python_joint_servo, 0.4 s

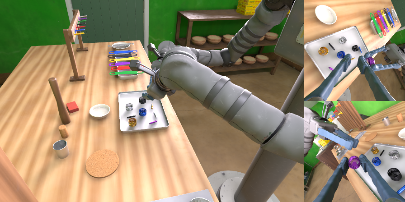R joints -1 28 11 101 -101 80 -65, 516 -249 907, 50 85 -17, 71 -51 -48, 28. L joints 60 6 -62 77 -125 75 -8, 569 -188 926, 5 -70 -71, -70 -53 48, 18. Camera 747 346 1308, -27 -76 -60, -95 32 2
right.servo_j([-0.017, 0.494, 0.194, 1.761, -1.757, 1.402, -1.127])
right.gripper.move(0.028)
left.servo_j([1.044, 0.111, -1.088, 1.341, -2.186, 1.304, -0.140])
left.gripper.move(0.018)

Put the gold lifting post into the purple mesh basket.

right.servo_j([-0.040, 0.682, 0.140, 1.682, -1.747, 1.533, -1.268])
right.gripper.move(0.024)
left.servo_j([1.247, -0.074, -1.379, 1.091, -2.095, 1.388, -1.019])
